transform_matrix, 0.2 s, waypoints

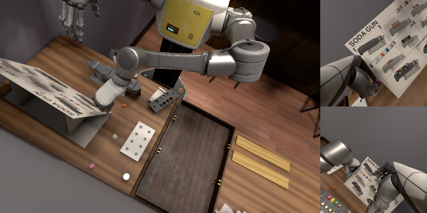R 514 -258 374, 0 0 -100, 100 0 0, 104, tips 9 -10 133, 25 112 135, 7 113 135, -11 113 131. L 657 -145 157, 0 0 -100, -92 38 0, 2, tips 16 -37 133, 17 -63 135, 7 -47 71, -11 -45 62. Base. Camera 882 40 766, -46 1 -89, -34 92 19
right matrix: -0.001 1.000 -0.003 0.514 1.000 0.001 0.002 -0.258 0.002 -0.003 -1.000 0.374; gripper: 0.104; thumb: 0.009 -0.010 0.133; index: 0.025 0.112 0.135; middle: 0.007 0.113 0.135; ring: -0.011 0.113 0.131
left matrix: -0.381 -0.924 0.002 0.657 -0.924 0.381 0.001 -0.145 -0.002 -0.001 -1.000 0.157; gripper: 0.002; thumb: 0.016 -0.037 0.133; index: 0.017 -0.063 0.135; middle: 0.007 -0.047 0.071; ring: -0.011 -0.045 0.062
base: 0.000 0.000 0.000

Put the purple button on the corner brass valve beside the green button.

right matrix: 0.000 1.000 -0.004 0.514 1.000 0.000 0.002 -0.258 0.002 -0.004 -1.000 0.374
left matrix: -0.420 -0.907 -0.004 0.608 -0.907 0.420 0.003 -0.166 -0.002 0.005 -1.000 0.165; gripper: 0.000; thumb: 0.020 -0.068 0.120; index: 0.023 -0.032 0.120; middle: 0.007 -0.047 0.069; ring: -0.011 -0.045 0.061
